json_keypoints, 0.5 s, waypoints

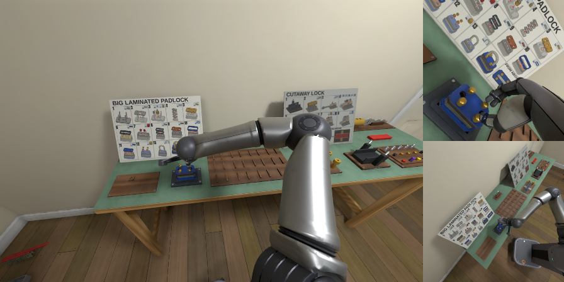R 505 -179 86, 0 1 -100, 90 -43 0, 19, tips 12 24 104, 20 55 106, 6 56 105, -8 34 55. Base. Head -32 40. Camera 120 -46 543, 65 -41 -64, -53 -85 0
{"arm": {"points": [505.4, -179.8, 206.3, 487.9, -170.2, 86.4, 523.0, -186.9, 86.3], "thumb": [12.3, 24.1, 103.9], "index": [19.8, 55.1, 105.5], "middle": [5.7, 56.0, 105.2], "ring": [-8.2, 34.0, 55.1]}, "base": [0.0, 0.0, 0.000], "head": [-0.559, 0.697]}

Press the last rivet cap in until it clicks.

{"arm": {"points": [516.2, -217.4, 214.1, 494.6, -206.7, 94.2, 537.3, -227.2, 94.0], "thumb": [13.3, 18.5, 104.8], "index": [19.8, 58.1, 105.5], "middle": [5.7, 58.0, 105.2], "ring": [-8.2, 33.9, 54.3]}, "base": [-0.1, -0.1, 0.000], "head": [-0.556, 0.697]}
